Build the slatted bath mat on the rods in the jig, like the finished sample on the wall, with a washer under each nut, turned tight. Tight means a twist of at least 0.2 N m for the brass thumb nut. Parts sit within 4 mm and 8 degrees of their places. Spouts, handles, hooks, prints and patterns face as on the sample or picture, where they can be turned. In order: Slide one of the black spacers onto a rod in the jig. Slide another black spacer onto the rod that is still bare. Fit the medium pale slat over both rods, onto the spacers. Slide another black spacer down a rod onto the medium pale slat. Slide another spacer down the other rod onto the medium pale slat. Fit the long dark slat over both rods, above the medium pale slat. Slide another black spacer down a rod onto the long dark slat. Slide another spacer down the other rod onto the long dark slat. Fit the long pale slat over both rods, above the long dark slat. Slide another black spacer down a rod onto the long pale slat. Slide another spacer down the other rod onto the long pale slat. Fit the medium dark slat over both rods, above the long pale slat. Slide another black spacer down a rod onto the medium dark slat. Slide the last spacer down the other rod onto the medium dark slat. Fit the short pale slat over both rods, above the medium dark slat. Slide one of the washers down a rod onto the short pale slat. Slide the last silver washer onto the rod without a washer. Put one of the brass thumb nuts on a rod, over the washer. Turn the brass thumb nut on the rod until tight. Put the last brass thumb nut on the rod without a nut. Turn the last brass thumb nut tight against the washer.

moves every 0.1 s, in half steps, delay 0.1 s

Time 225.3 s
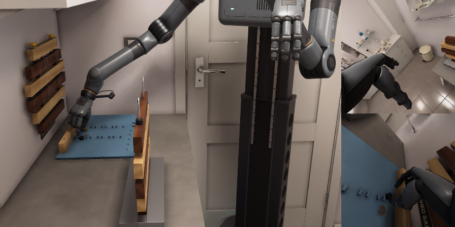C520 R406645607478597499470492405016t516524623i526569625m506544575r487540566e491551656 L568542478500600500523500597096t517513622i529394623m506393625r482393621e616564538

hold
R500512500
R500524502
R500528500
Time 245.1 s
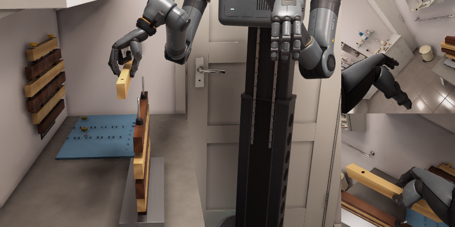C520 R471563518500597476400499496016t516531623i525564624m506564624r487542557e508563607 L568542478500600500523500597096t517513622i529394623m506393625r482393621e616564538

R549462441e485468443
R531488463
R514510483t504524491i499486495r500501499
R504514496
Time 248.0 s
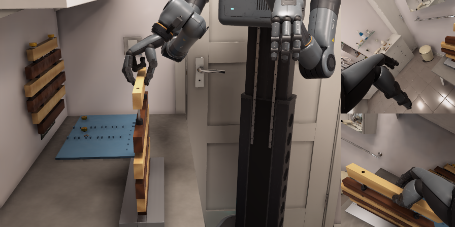C520 R481567505498597476400497496016t517531623i525564624m506564624r486543556e506560600 L568542478500600500523500597096t517513622i529394623m506393625r482393621e616564538

R502510500
R500508500
hold
hold
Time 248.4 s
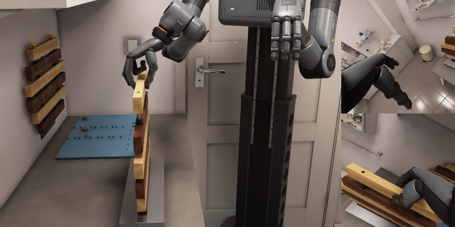C520 R481569505498597476400497496016t517531623i525564624m506564624r486543556e506560601 L568542478500600500523500597096t517513622i529394623m506393625r482393621e616564538

hold
hold
R500510502
R500524502500502498500
R502526502
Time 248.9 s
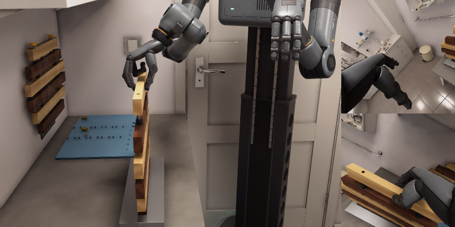C520 R481571505499597476400498496016t517531623i525564624m506564624r486543556e506561601 L568542478500600500523500597096t517513622i529394623m506393625r482393621e616564538

R502524502t503518494i499490496m500491496
R500520500t501506498i500496499m500497499
R500512500t500499500i500501500m500501500
R500504500t500499500i500501500
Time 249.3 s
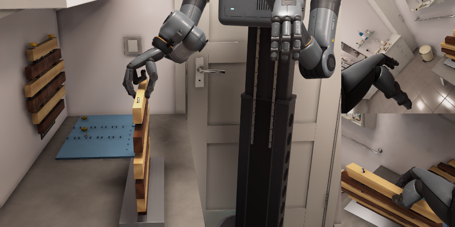C520 R481577505499597476400498497018t517530623i525564624m506564624r486543556e507562603 L568542478500600500523500597096t517513622i529394623m506393625r482393621e616564538

Rt500499500i500502500m500502500
R500500502t500499500i500502500m500502500
Rt500494500i501506500m500506500r500499502
Rt500488500i501511500m500511500r500499505
Rt500486500i501512500m500512500r500499505
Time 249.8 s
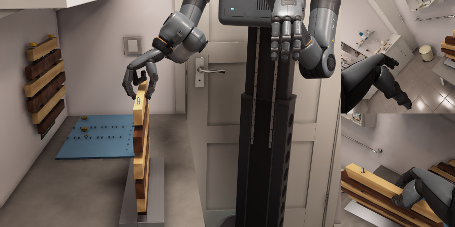C520 R481577505499597476400498497024t517527623i525568624m506568624r486543557e507562603 L568542478500600500523500597096t517513622i529394623m506393625r482393621e616564538

Rr500499505
Rt500495500r500499505
Rr500499505
R502496500
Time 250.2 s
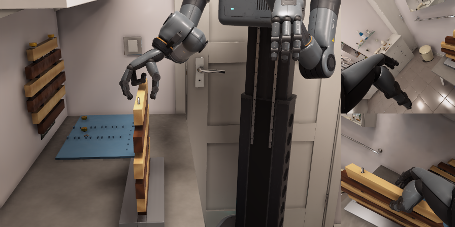C520 R481577505499597476400498497049t517514623i527580624m506580624r487541563e507562603 L568542478500600500523500597096t517513622i529394623m506393625r482393621e616564538

R502486500
R500472500
R500460500
R500456500e489490485
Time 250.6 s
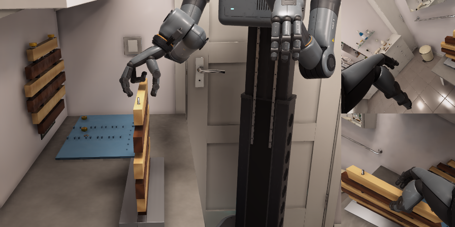C520 R481574505499597476400498497050t516513623i527580624m506580624r487540566e507561602 L568542478500600500523500597096t517513622i529394623m506393625r482393621e616564538

R500464500500500502500
R500476500
hold
hold
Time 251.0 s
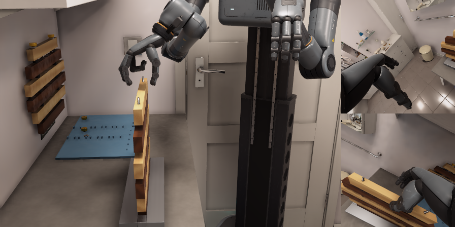C520 R481566505498597476400497497050t516513623i527580624m506580624r487541566e506560599 L568542478500600500523500597096t517513622i529394623m506393625r482393621e616564538

R500500500
Rt500499501i500502501m500498500
Rt500492501i501509502m500485493
Rt500483501i501518501m500472478
Rt501479498i502518499m500469461
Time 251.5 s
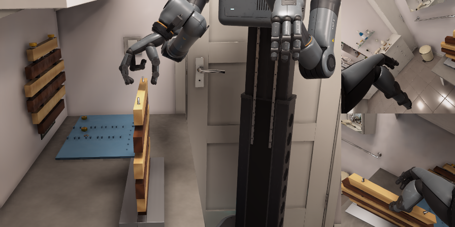C520 R481566505498597476400497497053t516508624i527587626m506570620r487541566e505560599 L568542478500600500523500597096t517513622i529394623m506393625r482393621e616564538

Rt501483497i502515497m500480461
Rm500492478
Rt500495499
Rm500500496
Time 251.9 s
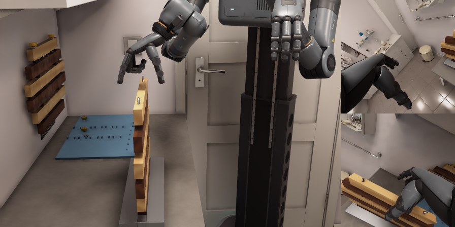C520 R481566505498597476400497497069t517488622i529604624m506543579r487541566e505560599 L568542478500600500523500597096t517513622i529394623m506393625r482393621e616564538

hold
R498500502t500509502i499492502
R485502509t500512502i499486502
R468506519t500511501i499484498
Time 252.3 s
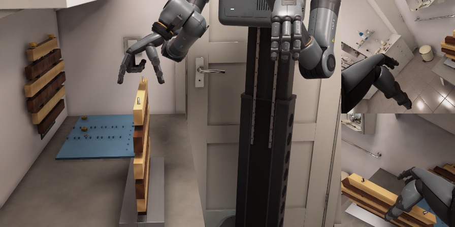C520 R481566505498597476400497497064t517492623i529600625m506544575r487541566e505560599 L568542478500600500523500597096t517513622i529394623m506393625r482393621e616564538

R447512533502500500500t500509498i499489494
R426516545t500510493i499490488
R416520552504498500500t500513486i499489487e469502551
R415522556504498500500t500512486i499489490e469498555
